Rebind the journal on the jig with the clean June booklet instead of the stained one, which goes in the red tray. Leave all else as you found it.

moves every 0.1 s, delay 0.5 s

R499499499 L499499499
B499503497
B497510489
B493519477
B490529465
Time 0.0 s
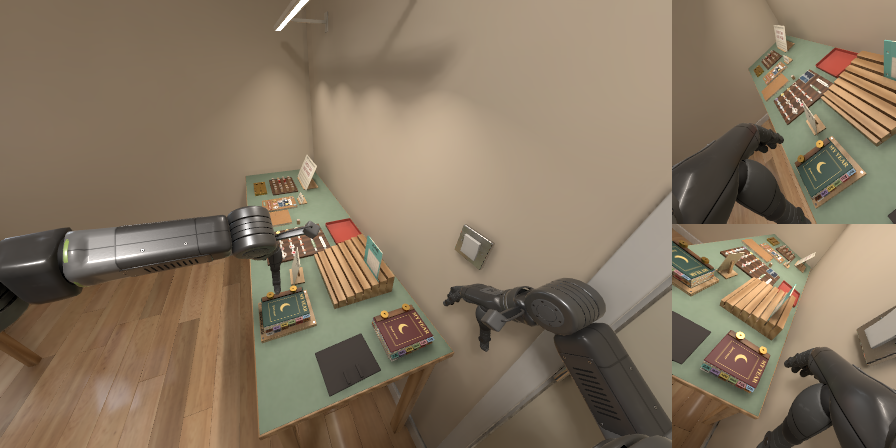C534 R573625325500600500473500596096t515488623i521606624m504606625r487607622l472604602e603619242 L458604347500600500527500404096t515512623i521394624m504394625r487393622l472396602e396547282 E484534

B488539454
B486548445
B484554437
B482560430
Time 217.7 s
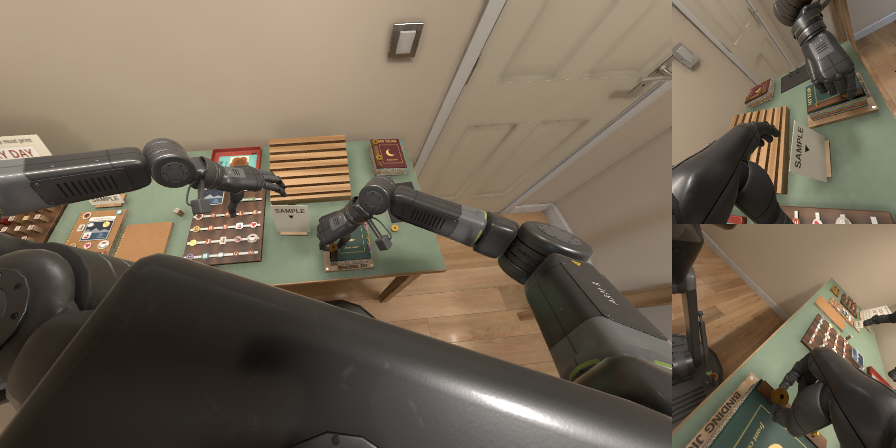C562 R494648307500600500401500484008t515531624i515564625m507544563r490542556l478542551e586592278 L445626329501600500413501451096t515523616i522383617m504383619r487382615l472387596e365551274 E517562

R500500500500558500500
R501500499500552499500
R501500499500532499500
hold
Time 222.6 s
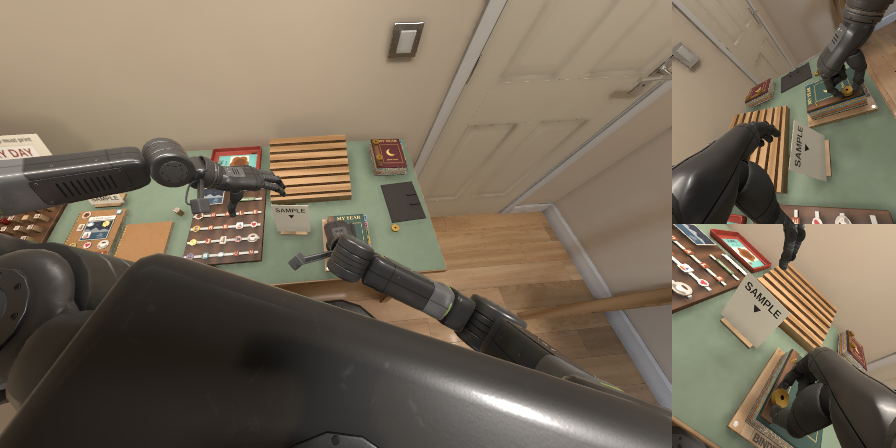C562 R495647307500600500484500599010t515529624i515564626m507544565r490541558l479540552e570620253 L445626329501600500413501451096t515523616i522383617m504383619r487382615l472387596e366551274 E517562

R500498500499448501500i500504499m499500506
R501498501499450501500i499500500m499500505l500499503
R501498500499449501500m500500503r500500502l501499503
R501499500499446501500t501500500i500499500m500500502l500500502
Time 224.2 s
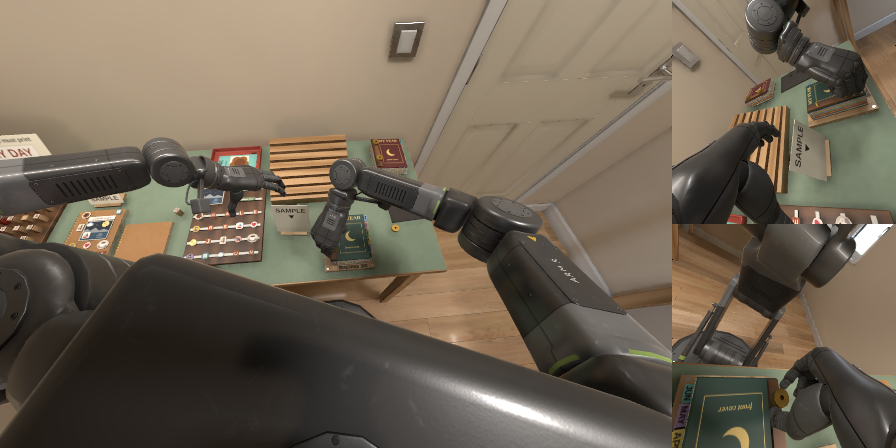C562 R495647306500600500454500411014t515526624i515568625m506543574r490540565l478539559e566586289 L445626329501600500413501451096t515523616i522383617m504383619r487382615l472387596e366551274 E517562

R501499500501557500500t501510497i501490497e545511477
R501499499500558501500t502510497i501490497m500500497r500500497
R501499499500554501500m500500497r500500497l500500498e533513474
R500499499501550501500i501489497m500500497l500500498
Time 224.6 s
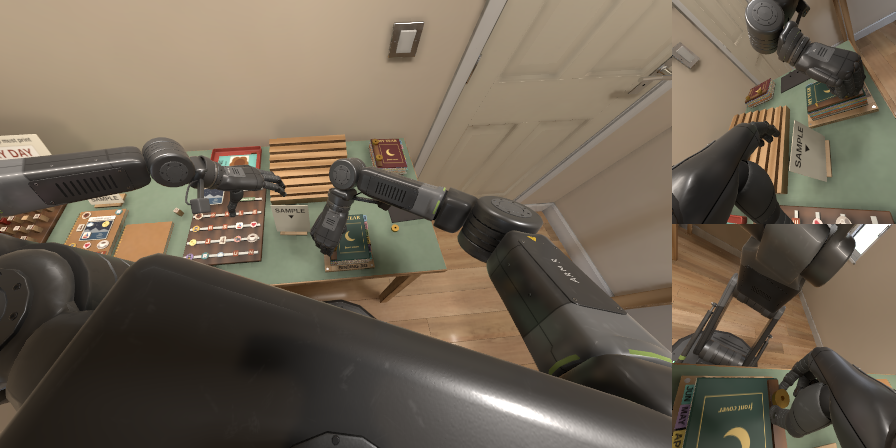C562 R494647306500600500452500412011t515528625i515565626m506543575r490540566l478540559e566587289 L445626329501600500413501451096t515523616i522383617m504383619r487382615l472387596e366551274 E517562

R500499500501549500500m500500497r500500497l500501498
R500499499500548500500m500500497r500500497l501501498e504526472
R501499500500550501500
R501499500501554500500t501510498m500500497r500501497l500501498
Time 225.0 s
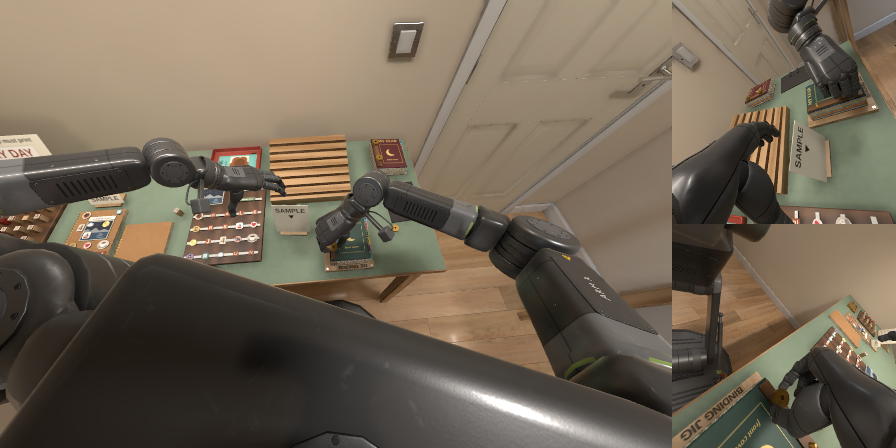C562 R494648307501600500406501467009t515530624i516563625m506543572r490540563l479540557e582591280 L445626329501600500413501451096t515523616i522383617m504383619r487382615l472387596e365551274 E517562

R501499500501558500500
R500499500501559500500m500500497l500500498
R501498500500550500500t501506499i501494499m500500499l500500499e455528482
R501498500500529499500t500501500i500499500m500500501r500500501l500500501
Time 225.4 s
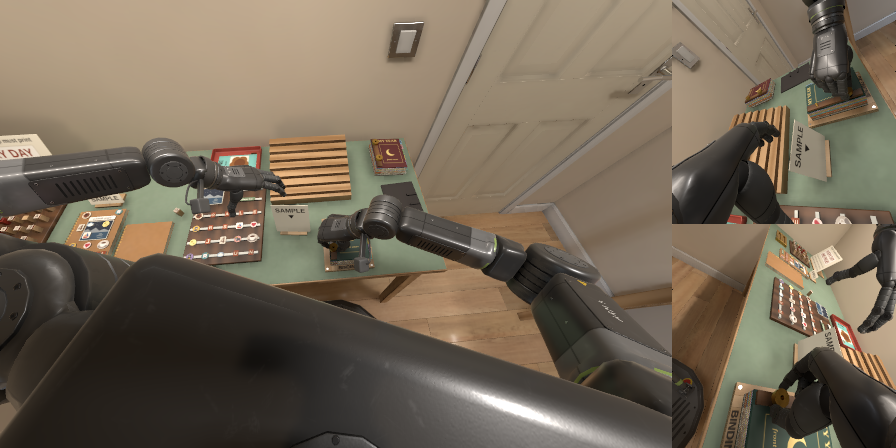C562 R494648306501600500407501536009t515529624i515563625m506543568r490540560l479540554e589599270 L445626329501600500413501451096t515523616i522383617m504383619r487382615l472387596e366551274 E517562

R501498500500501499500t500499500i500501500
R501498500500471499500t501498500
R502499500500451499500t501498499i500501499m500500501
R502499500500443500500t500497500i500502500e542462529
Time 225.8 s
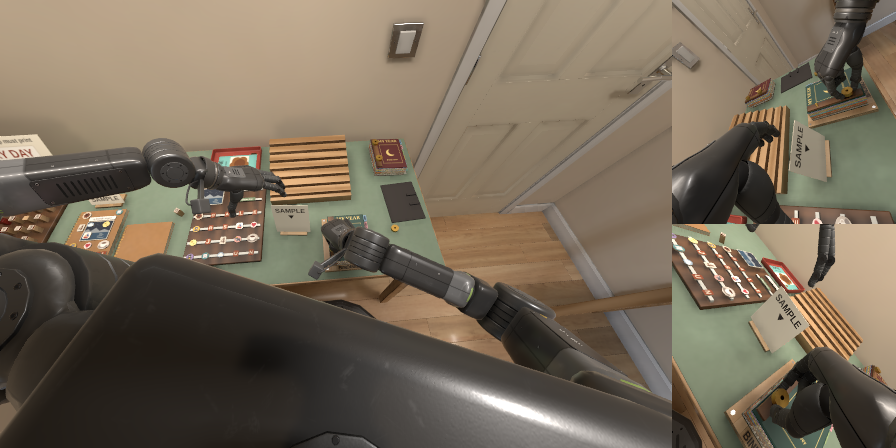C562 R494648307500600500460500592009t515530624i515563625m507543565r491541557l479541552e577616256 L445626329501600500413501451096t515523616i522383617m504383619r487382615l472387596e365551274 E517562

R502499500499442500500t500495500i500506500m500500502r500500502l500500501
R501499500499446500500i500507500m500500505r500498503l500500503
R500499501499449501500t500497500i500505500r500499506l501498505
R501499501499450501500t500498500i500502500m500500506
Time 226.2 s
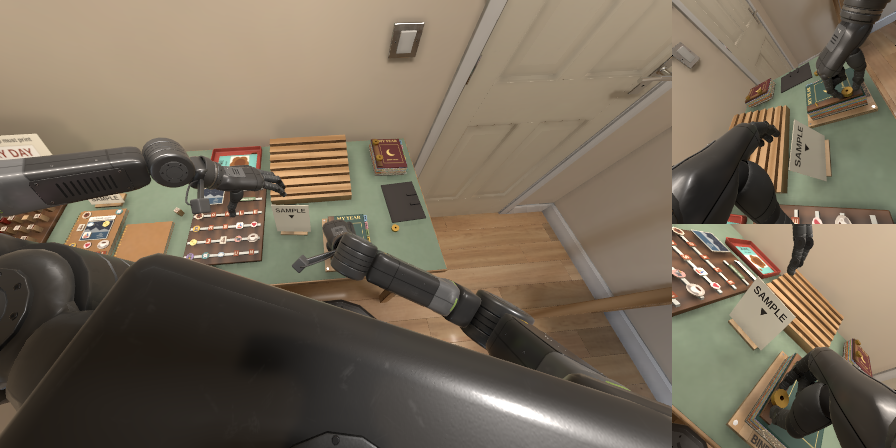C562 R494647307500600500475500597011t515528624i515565626m507543565r491541558l478541553e575617256 L445626329501600500413501451096t515523616i522383617m504383619r487382615l472387596e366551274 E517562

R501498500499451501500l500500502
R501498500499449501500r499500502l500500502
R500499499499445500500
R500499500499442500500
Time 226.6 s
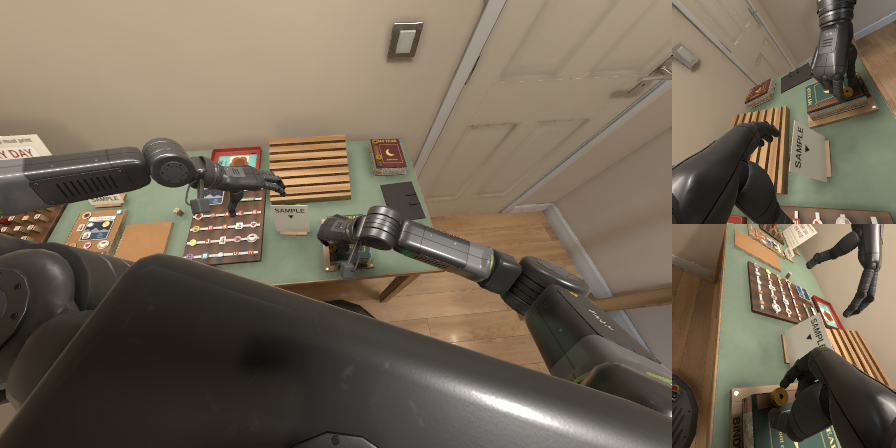C562 R494647306502600501409501542018t515523624i515570625m507543568r491540560l478541554e588600269 L444626329501600500413501451096t515523616i522383617m504383619r487382615l472387596e365551274 E517562

R500499499499442500500l500499501
R500499500500456501500t500504500i500494500
R500500499500479500500i500490500
Rt500504500i500495500
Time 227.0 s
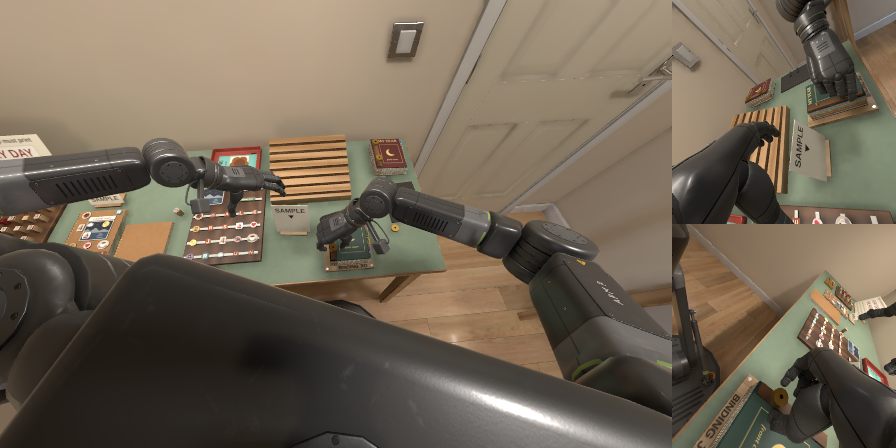C562 R494647307501600501402501482021t515522624i515572625m507543573r491540564l479540558e584590280 L445626329501600500413501451096t515523616i522383617m504383619r487382615l472387596e365551274 E517562

Rt500503500i500495500
R502499500500500500500t500503500
Rt500503500
Rt500504500i500499500
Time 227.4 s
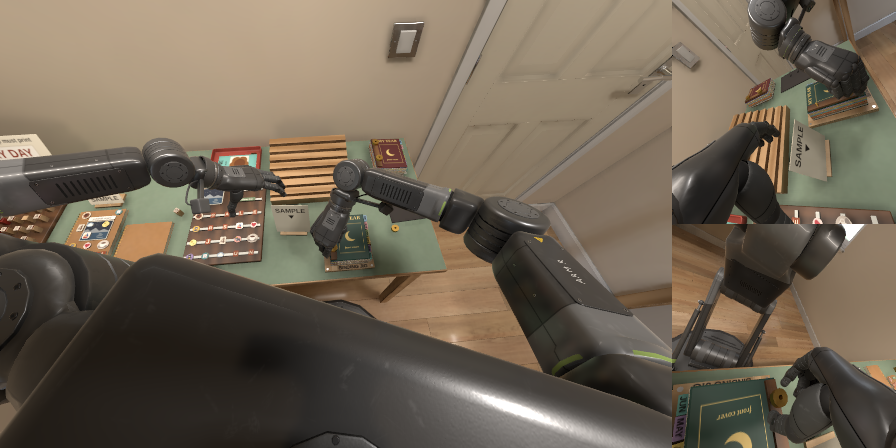C562 R494647306500600500449500414020t515522624i515571625m507543574r490540566l479539560e567586289 L445626329501600500413501451096t515523616i522383617m504383619r487382615l472387596e366551274 E517562

Rt500502500i501495499
Rt500505499i501491498m500500498r500501498l501501498
R501500499t501509497i502487496m500500497r500500497
Rm500500497l501500497
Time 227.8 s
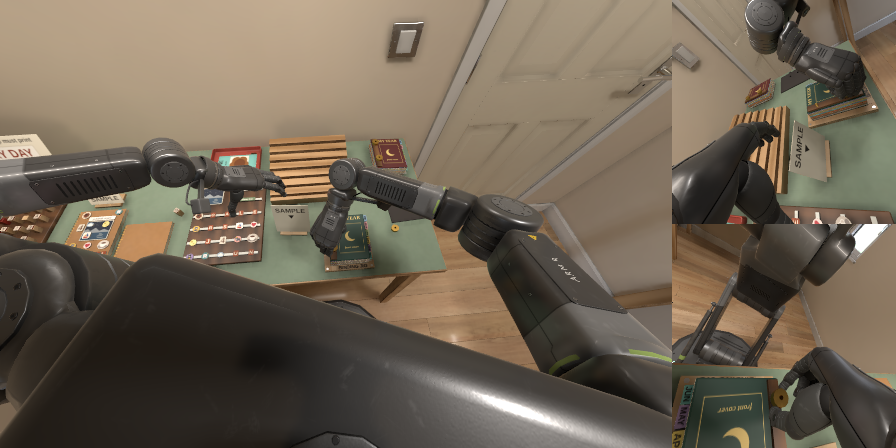C562 R494648307500600500453500412012t515527624i515565626m507543574r490540566l478539560e565586290 L445626329501600500413501451096t515523616i522383617m504383619r487382615l472387596e366551274 E517562

Rt501511497i502487496m500500497r500500497l501500497
Ri502488497m500500497r500500497
Rm500500497r500500497l500500498
R501499500500515500500m500500497r500501497l500500498
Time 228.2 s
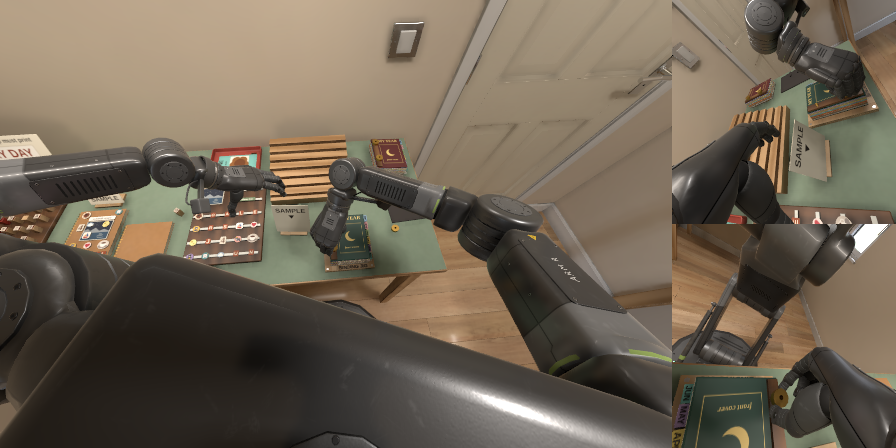C562 R494647307500600500453500412010t515529624i515564626m507543574r490540566l478539560e566586289 L445626329501600500413501451096t515523616i522383617m504383619r487382615l472387596e366551274 E517562

R501499500501537500500
R502500499501553500500t501510498i501489497m500500497r500501497l500501498e545510480
R502500499500558501500t501509498i501490497m500500497r500501498l500501498
R501499499500558501500t502508498i501491497r500501498l500501498e538514473
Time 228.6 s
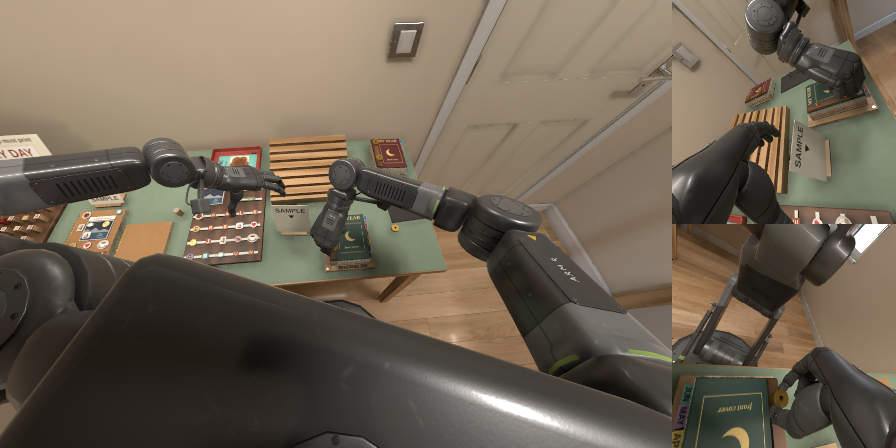C562 R494648307500600500453500412009t515529624i515562625m507543570r490540562l479540556e565586289 L445626329501600500413501451096t515523616i522383617m504383619r487382615l472387596e366551274 E517562

R500499499500555501500t502506499i501492498m500501498r500501499e525530463
R500500499501554501500t501505499i500494498m500501500r500501500e513538459
R501500499501554500500t501506499i501493498l500500501
R501500499501555500500m500500502
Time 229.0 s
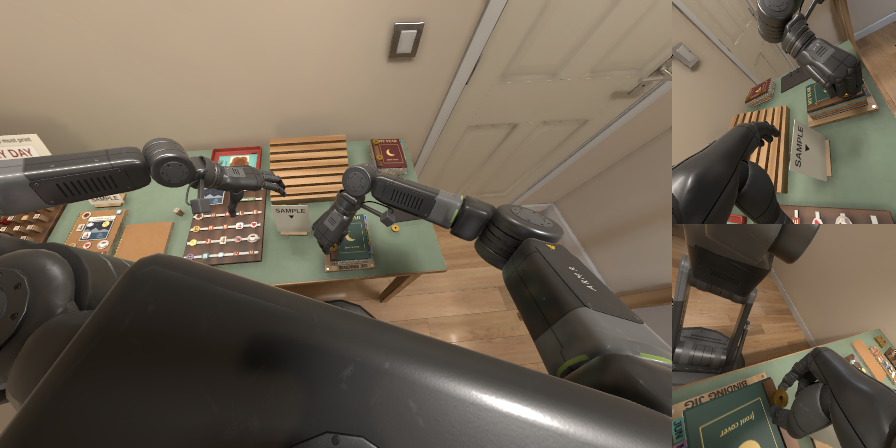C562 R494648307501600501427501431009t515529624i516562626m507543566r490540559l479540554e577589285 L445626329501600500413501451096t515523616i522383617m504383619r487382615l472387596e366551274 E517562

R500500499501557500500t502508498i501491498
R500499499501558500500t502509498m499500500l501501499
R501499500500559500500m499501499r500501499e456534474
R501499500501552500500t501505499i501494498m500500499l500500499
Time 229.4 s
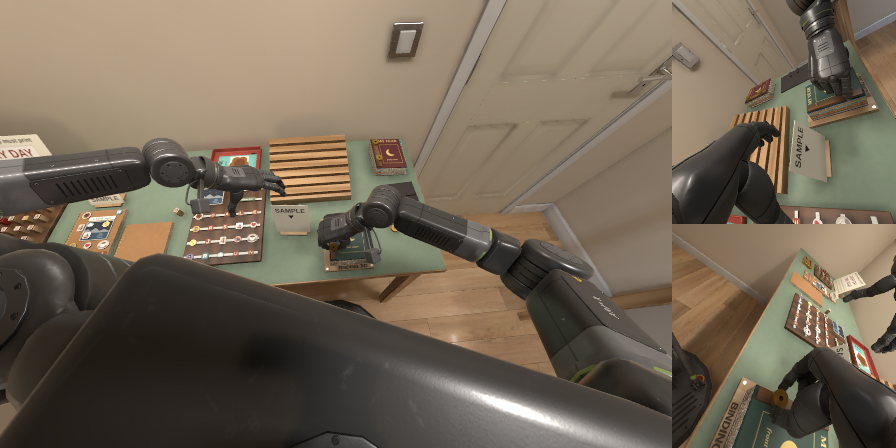C562 R494648307501600500401501514010t515528624i515563626m507544563r490542557l478541552e587599271 L445626329501600500413501451096t515523616i522383617m504383619r487382615l472387596e365551274 E517562

R501499500501532500500t500501500i500498500m501500500r500499500l500499501
R501499499501504500500t500499500i500501500m501499501r500499501
R501498500500474499500t500498500i500501500l500500501e524487513
R502499500500453499500t500498500i500502500
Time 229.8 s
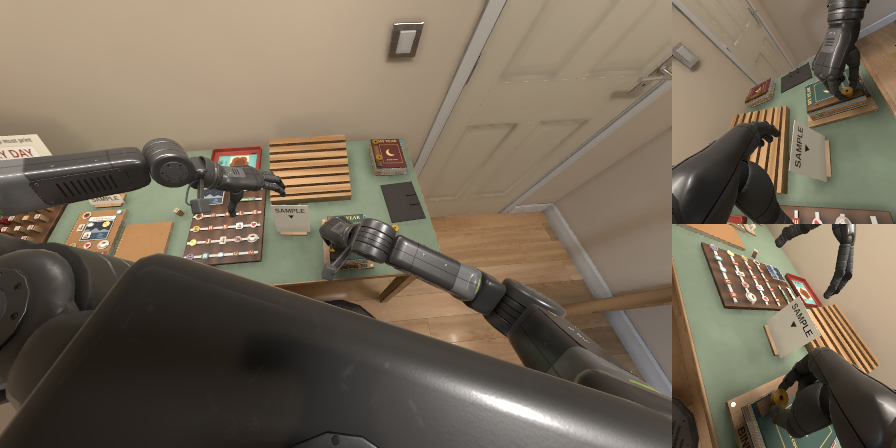C562 R494648307501600500441501581010t515529624i515563626m507544565r490542557l478541552e580614257 L445626329501600500413501451096t515523616i522383617m504383619r487382615l472387596e365551274 E517562

R502499500499443500500t500497500i500502500
R501499500499442501500t500493500i500508499m499500502r500500502l500500501
R500498500499445501500t500495500i500508499m499501504r500500503l500500503
R500498500500447501500i500505499m499500506r500499503l501498505
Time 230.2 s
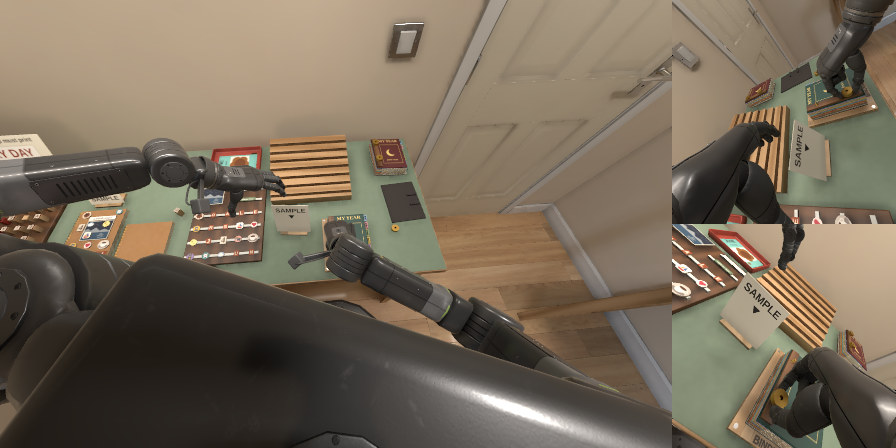C562 R494648307500600500482500598011t515528624i515564626m507544564r490542557l478541552e570620252 L445626329501600500413501451096t515523616i522383617m504383619r487382615l472387596e366551275 E517562

R500498500500448501500i500501500m500500506
R501499500499449501500i500499500m500499505r500500502l500500502
R501499500499447500500m500500502r500500502l500500502
R500499499499444500500i500499500m500500502
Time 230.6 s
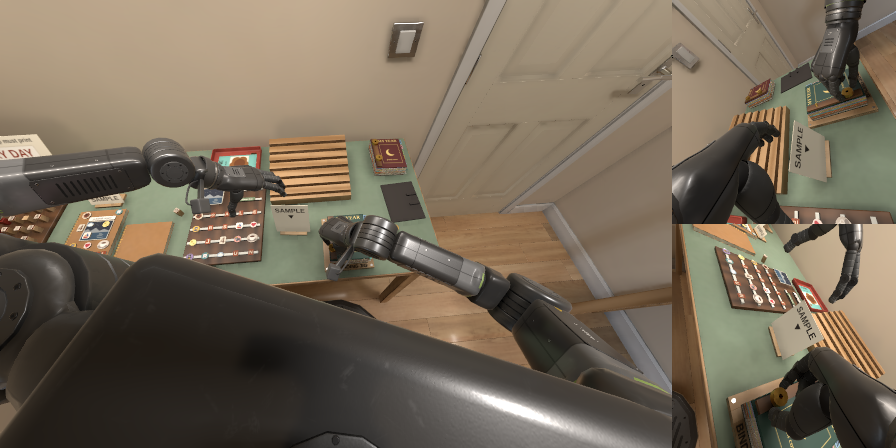C562 R494647307501600500421501561016t515525624i515568626m507544565r490542558l478541553e585607263 L445626329501600500413501451096t515523616i522383617m504383619r487382615l472387596e365551274 E517562

R499499499499442500500r500500502
R499499499499442501500r500499503
R500499500500456501500t500505500i500495500l501500501
R501500499500477500500i500490500
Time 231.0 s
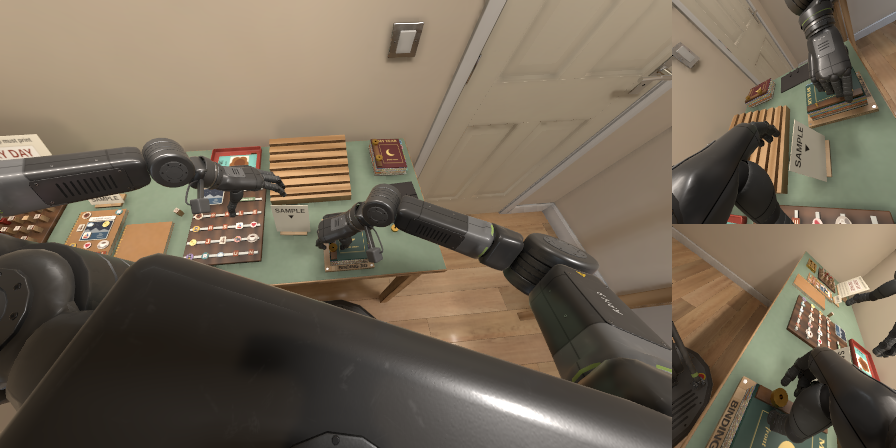C562 R494647307501600501400501492022t515521624i515573625m506544572r490541561l478539557e587594276 L444626329501600500413501451096t515523616i522383617m504383619r487382615l472387596e365551274 E517562

Rt500505500i500495500
Rt500504500i500495500
Rt500504500
Rt500499500i500499500
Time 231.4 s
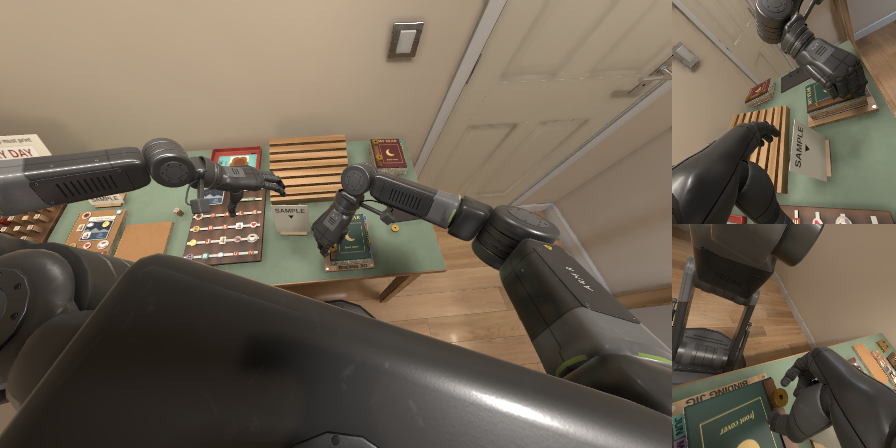C562 R494647307500600500437500422022t515521624i515573625m506543574r490541564l478539559e570588287 L445626329501600500413501451096t515523616i522383617m504383619r487382615l472387596e366551274 E517562

Rt501504499i501495499m500500499l500500499
R500499500500515500500t501508498i502491497m500500497r500500497l500500497
R501500499500537500500t501511497i502489496
R502500499501553501500i501490497m500500497r500500497l501500497e545512479
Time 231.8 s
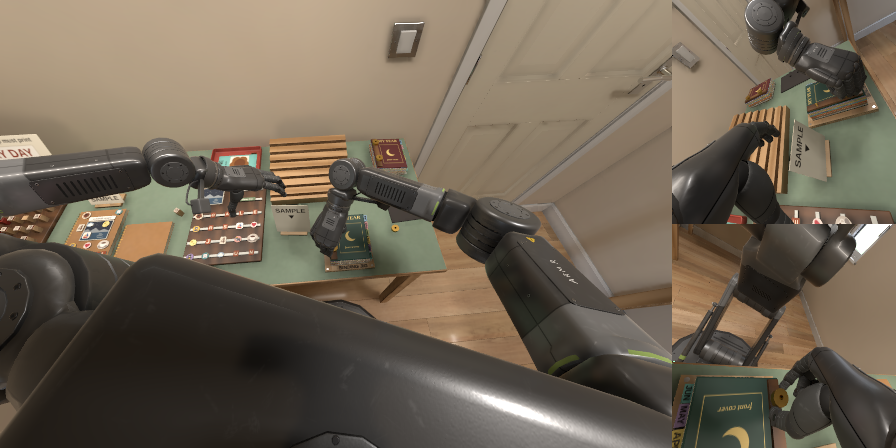C562 R494648307500600500454500411013t515527624i515566625m506543574r491540566l479539560e565587289 L445626329501600500413501451096t515523616i522383617m504383619r487382615l472387596e366551274 E517562

R502499499501557501500t501511497m500500497r500500497l501501498
R502499499500556501500m500500497l501500498e537513473
R501499499500554501500t502509498i501489497m500500497r500500497l500500498
R500499500500552501500m500500497r499500497l500500498e518520472
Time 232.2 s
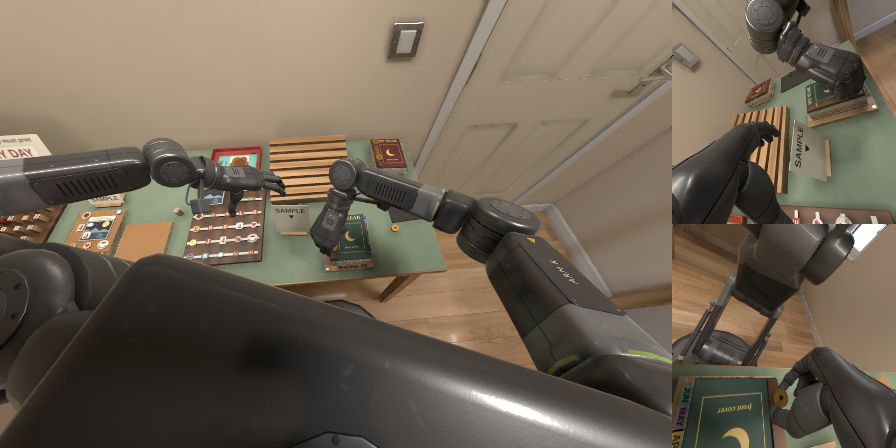C562 R494648307501600500447500415010t515529624i516563625m507543573r491540565l479539559e567588288 L445626329501600500413501451096t515523616i522383617m504383619r487382615l472387596e366551274 E517562

R500499500500551500500
R501499499501551500500m500500497r500501498l500501498
R501499499501554500500
R501499499501557500500
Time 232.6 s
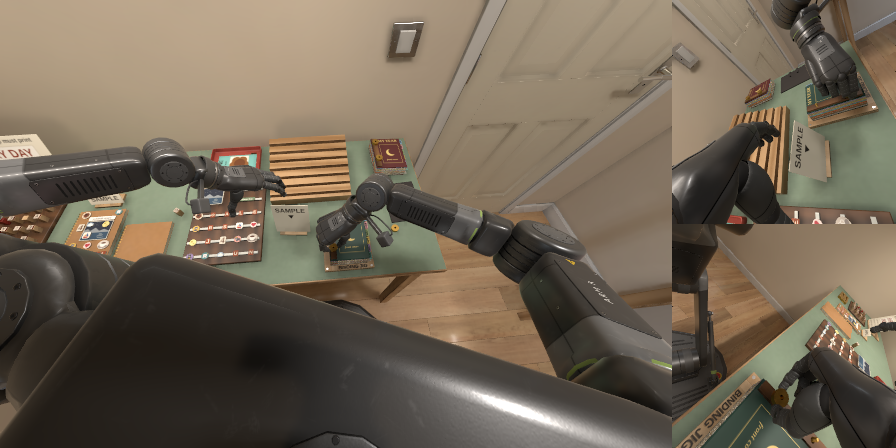C562 R494648307501600500403501476009t514530624i516563625m507544569r491540561l479540555e584593278 L445626329501600500413501451096t515523616i522383617m504383619r487382615l472387596e365551274 E517562

R500499500500558500500t503510497m500501498r499501499l500501499
R500499500500555500500t502508498i501492498m500501499
R501499499500536500500t500503499i500497499r500501500
R501498499501510499500t499499500i500501500m500499501r501499501l500499501
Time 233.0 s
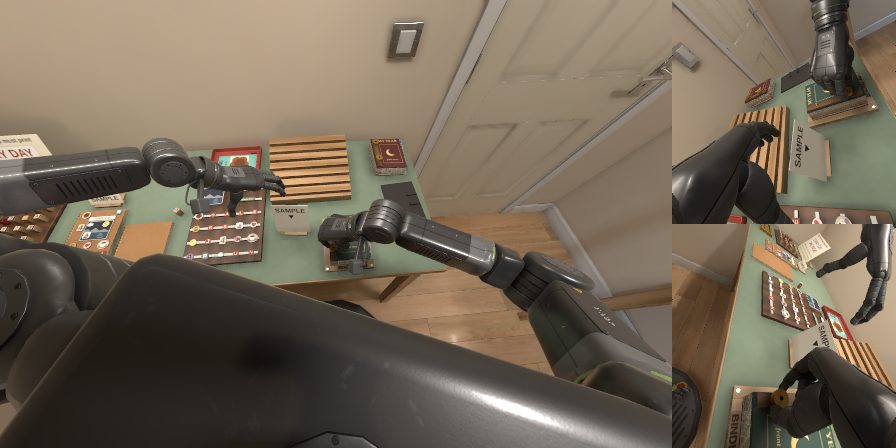C562 R494648307500600500412501547009t514529624i515563625m507544566r490540558l479540553e588602267 L445626329501600500413501451096t515523616i522383617m504383619r487382615l472387596e366551274 E517562

R502498500500479499500t500498500i500501500
R501498500500455499500t500498500i500501500
R502499500500444499500t500497500i500502500
R501499500500442500500t500495500i500505500m500500502r500500501l501500501e537458534
